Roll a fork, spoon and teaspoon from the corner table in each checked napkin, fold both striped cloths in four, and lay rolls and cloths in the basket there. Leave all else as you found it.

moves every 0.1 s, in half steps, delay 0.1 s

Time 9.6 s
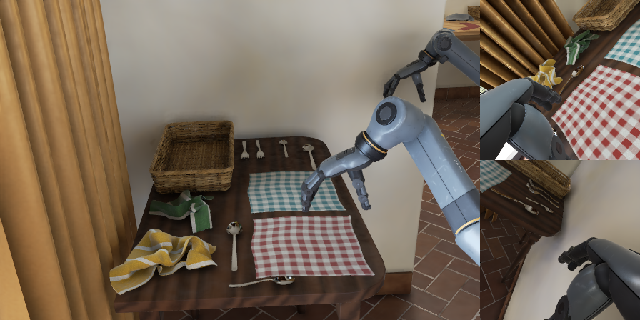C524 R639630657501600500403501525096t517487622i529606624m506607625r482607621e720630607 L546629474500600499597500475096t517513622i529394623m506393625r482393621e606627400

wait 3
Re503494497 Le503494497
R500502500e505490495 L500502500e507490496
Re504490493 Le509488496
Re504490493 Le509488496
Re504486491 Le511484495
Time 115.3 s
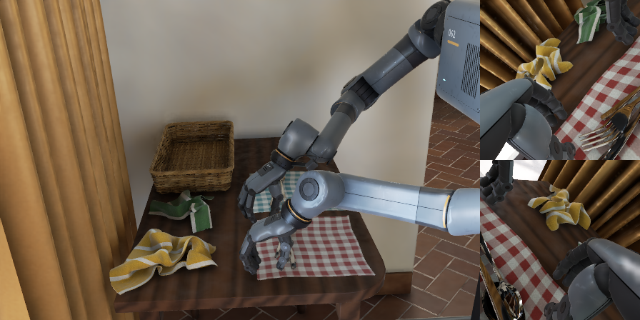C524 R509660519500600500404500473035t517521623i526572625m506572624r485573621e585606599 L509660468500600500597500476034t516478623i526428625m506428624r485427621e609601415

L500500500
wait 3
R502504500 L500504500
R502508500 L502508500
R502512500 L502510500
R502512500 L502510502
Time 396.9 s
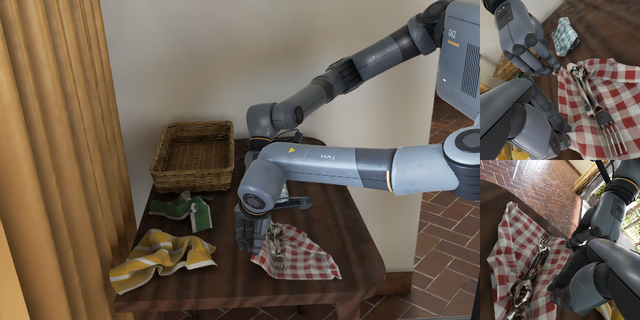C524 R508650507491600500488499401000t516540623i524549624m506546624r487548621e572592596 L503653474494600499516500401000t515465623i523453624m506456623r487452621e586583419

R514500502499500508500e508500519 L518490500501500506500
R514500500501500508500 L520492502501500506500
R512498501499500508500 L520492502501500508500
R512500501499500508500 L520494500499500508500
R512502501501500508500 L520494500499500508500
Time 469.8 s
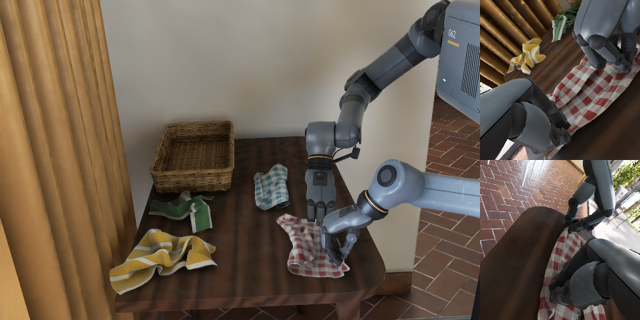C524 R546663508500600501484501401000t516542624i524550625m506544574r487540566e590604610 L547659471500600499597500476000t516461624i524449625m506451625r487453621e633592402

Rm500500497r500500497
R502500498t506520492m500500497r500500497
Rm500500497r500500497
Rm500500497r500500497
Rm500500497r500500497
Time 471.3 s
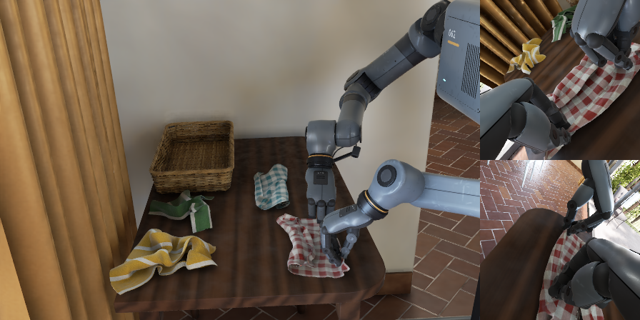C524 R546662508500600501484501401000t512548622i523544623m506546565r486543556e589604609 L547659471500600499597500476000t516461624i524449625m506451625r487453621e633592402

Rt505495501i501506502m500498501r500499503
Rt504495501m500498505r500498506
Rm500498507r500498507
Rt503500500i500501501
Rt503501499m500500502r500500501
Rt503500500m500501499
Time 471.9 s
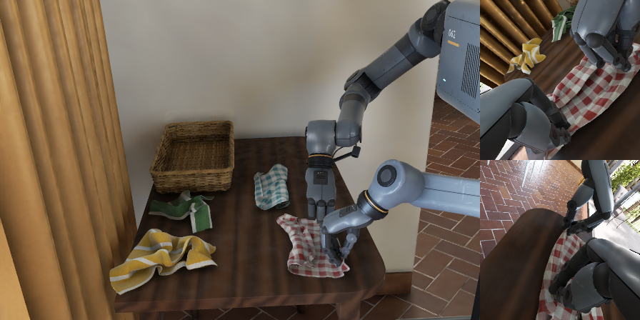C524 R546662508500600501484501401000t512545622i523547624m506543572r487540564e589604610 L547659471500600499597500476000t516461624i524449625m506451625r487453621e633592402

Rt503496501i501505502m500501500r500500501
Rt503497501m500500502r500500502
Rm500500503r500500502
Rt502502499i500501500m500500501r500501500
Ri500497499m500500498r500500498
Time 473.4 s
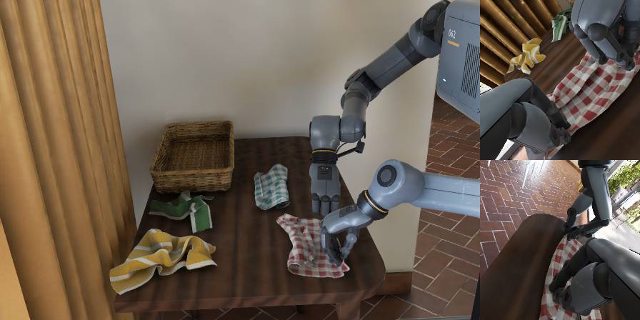C524 R549658508500600501484501401000t513543622i524550625m506544569r487541561e590604611 L547659471500600499597500476000t516461624i524449625m506451625r487453621e633592402

hold
Rt501502499i500498499
hold
hold
Ri500498500
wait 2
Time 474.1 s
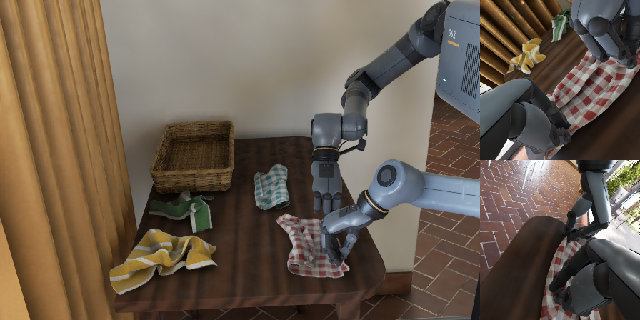C524 R550657508500600501484501401000t513543622i524551625m506544569r487541561e590604611 L547659471500600499597500476000t516461624i524449625m506451625r487453621e633592402

hold
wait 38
R499492512500486500500t501501500i500499500
R497486525500474500500t501493501i501507501m500500502r500500502
R493484527500470500500t500483501i502516501m500500505r500500504
R493486527500470498500t500480500i502521501m500500505r500499505
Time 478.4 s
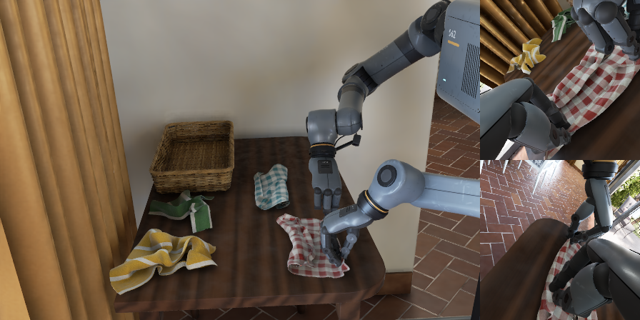C524 R549656511500600501496501400000t513539622i524552626m506544570r487541562e588600613 L547659471500600499597500476000t516461624i524449625m506451625r487453621e633592402

R495486529500470498500t501486500m500500504
R497486527500472500500t502493500i501508499
R496490515500482500500i500502499
hold
R500500500t501500501i500499500
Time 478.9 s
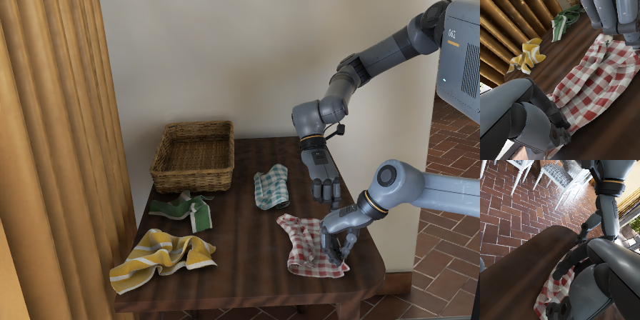C524 R548652517500600500519500402019t515522623i526571625m506544575r487540567e585594616 L547659471500600499597500476000t516461624i524449625m506451625r487453621e633592402

hold
Rt501501500
Rt501501500
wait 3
Rt500498500i500503500m500500501
Rt500490502i501513502m500502515r500499508
Rt500477501i502525501m500520538r500502528
Rt500471499i503527499m500550545r498530550
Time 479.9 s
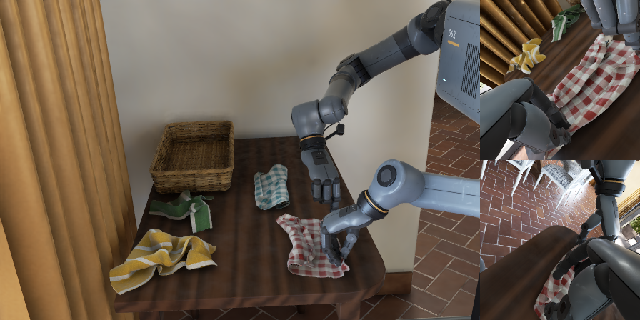C524 R548652517500600500519500402023t516519624i526575626m506543580r487539569e584594616 L547659471500600499597500476000t516461624i524449625m506451625r487453621e633592402

Rt501476497i502522496m500557530r496558544
Rt501486497m500536510r495556523
Rm500518500
Rm500508499r499515498
Rt499500500i500499500m500499500r500504498
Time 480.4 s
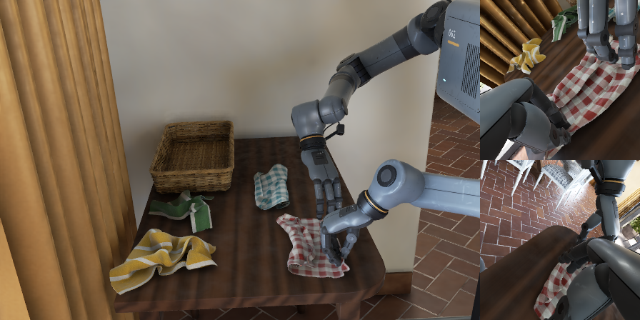C524 R548652517500600500519500402096t517488622i529606623m506601625r483597623e584594616 L547659471500600499597500476000t516461624i524449625m506451625r487453621e633592402

Rt500506501i499494501m500490500r500495499
Rt500511501i499489501m500488500r501489500
Rt500511501i499486501m500488500r501488500
Rt500512500i499487500m500488500r501488500
Rt500513500i499488500m500488500r501488500
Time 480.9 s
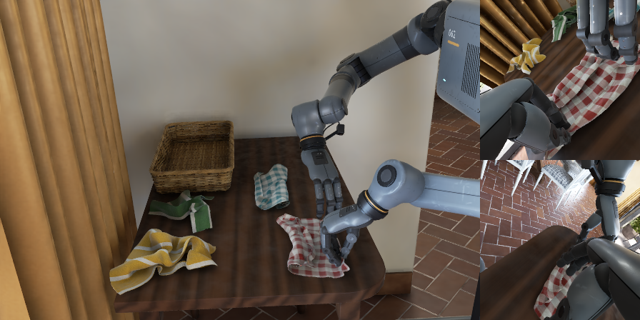C524 R548652517500600500519500402079t517498623i528594625m506592624r483592621e584594616 L547659471500600499597500476000t516461624i524449625m506451625r487453621e633592402

Rt500513500i499489500m500488500r501488500
Rt500513500i499488500m500488500r501488500
Rt500511500i499488500m500493500r500495500
Rt500510500i500495500m500495500r500495500
Rt500502500i500496500m500497500
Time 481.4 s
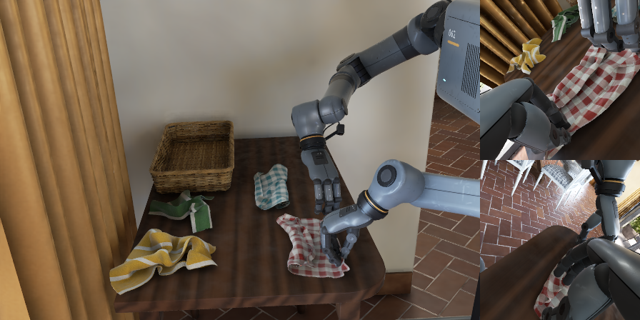C524 R548652517500600500519500402041t517517623i526575625m506574625r485574621e584594616 L547659471500600499597500476000t516461624i524449625m506451625r487453621e633592402

Rt500502500
Ri500498500
Rt500499500
Rt500502500i500498500m500499500
Rt500509498i500495499m500497499
Rt500502500i500501500m500501500
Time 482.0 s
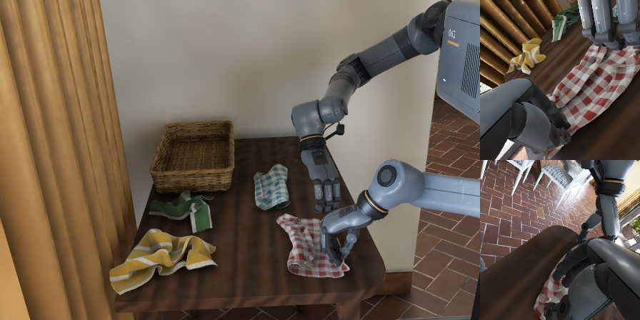C524 R548652517500600500519500402029t517524623i525569625m506570624r485571621e584594616 L547659471500600499597500476000t516461624i524449625m506451625r487453621e633592402

Ri500502500m500501500
hold
hold
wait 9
R498500498500514500500t500502500i500498500m500498500r500497500
R498500496500526500500t500505500i500495500m500496500r500495500e511502509
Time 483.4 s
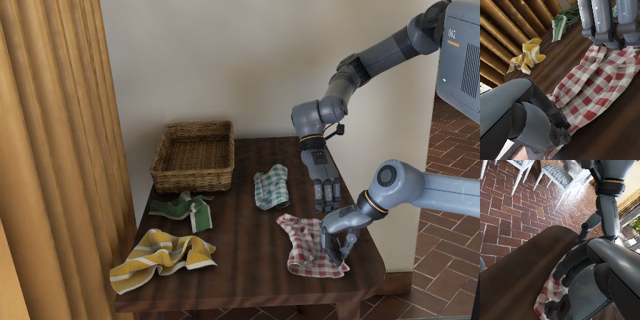C524 R548652517500600500519500402031t517523623i526571625m506571624r485571621e584594616 L547659471500600499597500476000t516461624i524449625m506451625r487453621e633592402

R498500496498530500500m500496500r500495500
R497500494498532500500t500504500i500495500m500495500r500495500
R497500494500532500500t500503500i500495500m500496500r500495500
R497500494500530500500t500503500m500495500
R496500496500530500500t500499500i500499500m500501500
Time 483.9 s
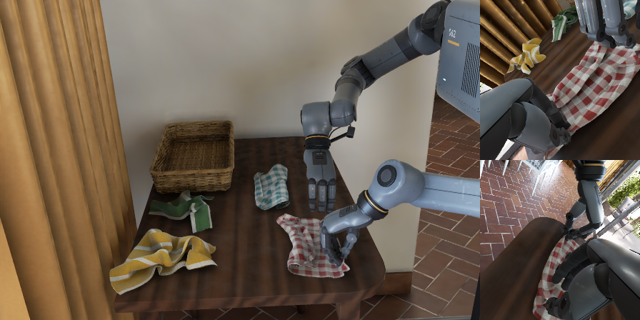C524 R547652515500600500491500400019t517529623i525564625m506564624r486564621e589596618 L547659471500600499597500476000t516461624i524449625m506451625r487453621e633592402

R496500496500532500500t500505499i500497499m500499500
R497500494500530502500t500502500i500499500m500499500
R497500494500530502500t500504499i500498499
R495500495500532500500t501510497i500494498m500497499
R495500495500532500500t500501500i500499500m500499500
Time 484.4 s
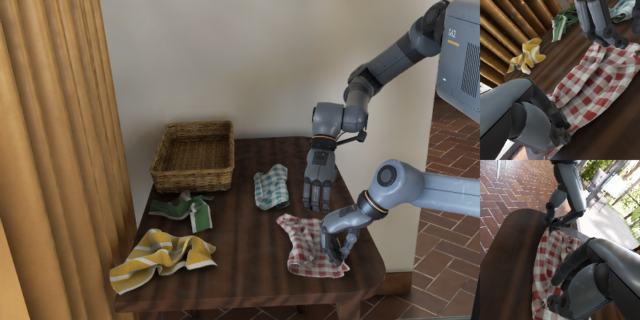C524 R546652514500600500459500409011t517533623i525560624m506562624r486562621e595604616 L547659471500600499597500476000t516461624i524449625m506451625r487453621e633592402

R495500495500530500500t500505499i500498500m500499500
R497500494500530500500t501509497i500496499m500497499
R497502494500530500500t499496501i500503501m500501500
R495504495500530502500m500501501
R495506495500530502500m500502501
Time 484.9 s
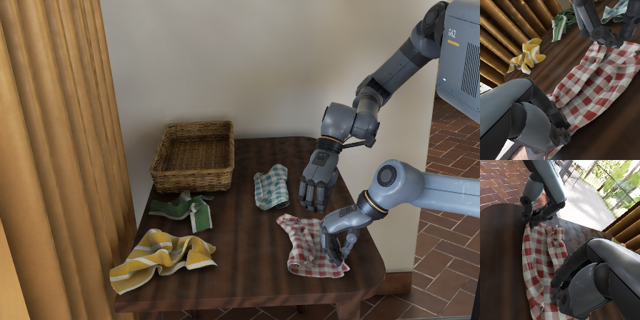C524 R545652513501600500437500423000t518541621i524556623m506559624r486562621e600610612 L547659471500600499597500476000t516461624i524449625m506451625r487453621e633592402

R495506495500532500500t500496501
R495506495500532500500
R495508495500530500500
R497510492500530500500
R497510492500530500500
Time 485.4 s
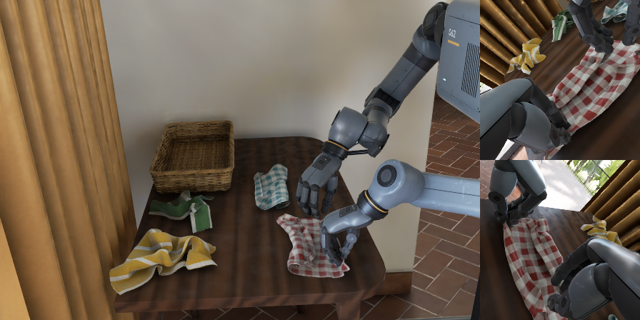C524 R543654511500600500417500445012t517532623i525561625m506561625r486562621e605617604 L547659471500600499597500476000t516461624i524449625m506451625r487453621e633592402

R495510493500530502500
R495508495502528502500e505514471
R498506496500518500500e500508484
R500502498500506500500
R500500500
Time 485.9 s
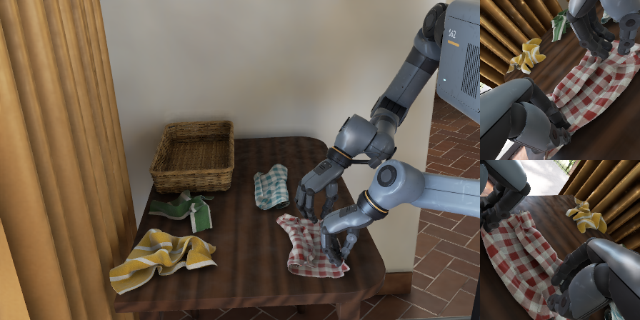C524 R542657509500600500405500468012t517532623i525561625m506561625r486562621e607621597 L548659471500600499597500476000t516461624i524449625m506451625r487453621e633592402

hold
hold
R498514502
R496526502
R496528504
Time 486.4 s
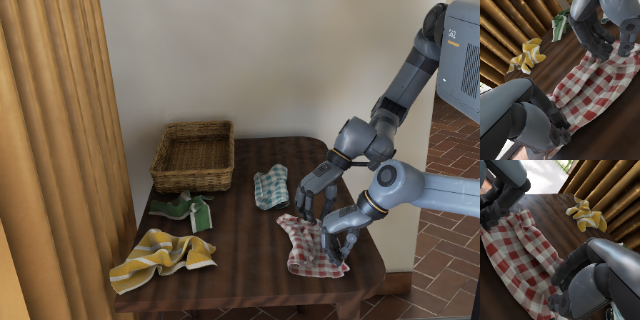C524 R542659510500600500405500468012t517532623i525561625m506561625r486562621e607621597 L547659471500600499597500476000t516461624i524449625m506451625r487453621e633592402

R496522502
R498518502
R500512500
R500508500
R500508500
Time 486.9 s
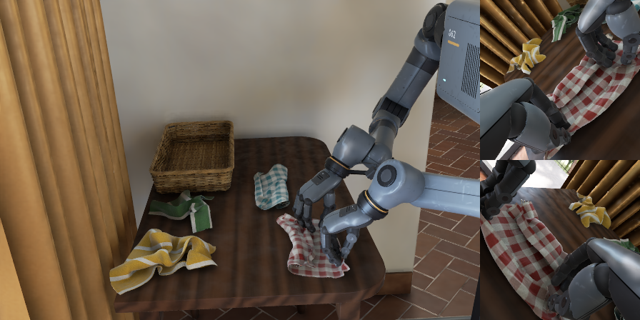C524 R541663510500600500405500468012t517532623i525561625m506561625r486562621e608621597 L548658471500600499597500476000t516461624i524449625m506451625r487453621e633592402

hold
hold
Rt501500501
hold
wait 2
R502510502t501497500i500503500m500503500r500503500
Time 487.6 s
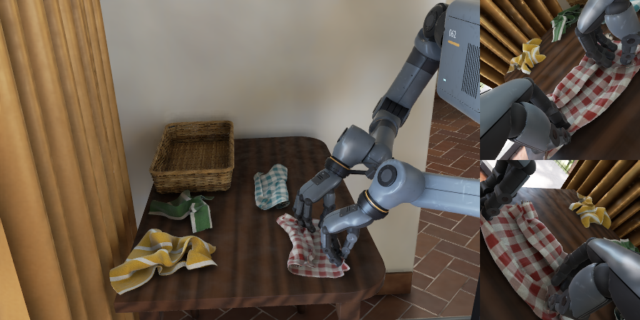C524 R541663510500600500405500468012t516532624i525561625m506561625r486562621e608621597 L548658471500600499597500476000t516461624i524449625m506451625r487453621e633592402

R504510504t502490500i501509500m500508500r499508500
R506510503t502482500i501514500m500513500r499509500
R508508503t502473500i502516500m500516500r499514500
R511508505t501467498i502517500m500517500r498517500
R511508505t501465496i502517500m500515500r499514501
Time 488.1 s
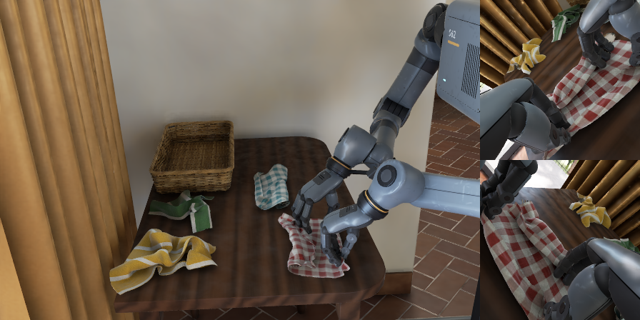C524 R542663510500600500405500468044t518517623i526578625m506577625r485576621e609622597 L548659471500600499597500476000t516461624i524449625m506451625r487453621e633592402

R509510505t500469495i501513500m500518499r499515500
R507508505i501508500m500518499r499510500
R506506503t499502501m500515499r499510499
R506506503t498511504i500501500m500510499
R506506503t498513504
